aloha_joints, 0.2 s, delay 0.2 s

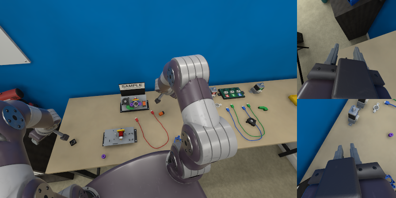R joints 9 1 55 93 -77 35 125, 429 -370 159, 22 -60 -77, -92 -39 4, 25. L joints 10 3 51 96 -78 34 102, 424 376 153, 21 58 -78, 71 -64 -28, 49. Torso joints 782. Base. Camera 13 -22 770, 57 -23 -79, -37 -93 0
[0.167, 0.047, 0.898, 1.682, -1.355, 0.589, 1.784, 0.52, 0.159, 0.012, 0.957, 1.631, -1.343, 0.606, 2.180, 0.26, 0.782, 0.000, 0.000, 0.000]

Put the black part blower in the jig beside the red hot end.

[0.165, 0.043, 0.899, 1.685, -1.356, 0.590, 1.786, 0.52, 0.161, 0.010, 0.958, 1.633, -1.345, 0.604, 2.180, 0.26, 0.782, -0.012, -0.050, 0.000]
